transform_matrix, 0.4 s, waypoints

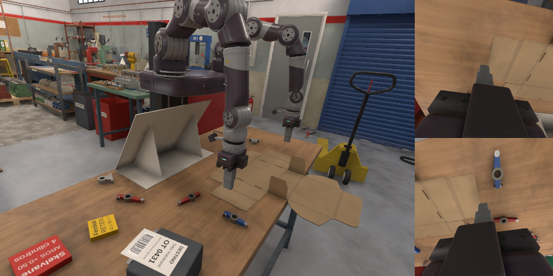R 418 -278 81, -1 0 -100, 0 -100 0, 0. L 420 291 81, 1 0 -100, -1 -100 0, 0. Base. Camera 699 -810 463, -54 76 -36, 80 60 7
right matrix: 1.000 0.004 -0.006 0.418 0.004 -1.000 0.004 -0.278 -0.006 -0.004 -1.000 0.081; gripper: 0.000
left matrix: 1.000 -0.009 0.009 0.420 -0.009 -1.000 -0.001 0.291 0.009 0.001 -1.000 0.081; gripper: 0.000
base: 0.000 0.000 0.000

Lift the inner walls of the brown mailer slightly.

right matrix: 1.000 0.004 -0.006 0.415 0.004 -1.000 0.004 -0.280 -0.006 -0.004 -1.000 0.045
left matrix: 1.000 -0.010 0.009 0.417 -0.010 -1.000 0.000 0.291 0.009 0.000 -1.000 0.044
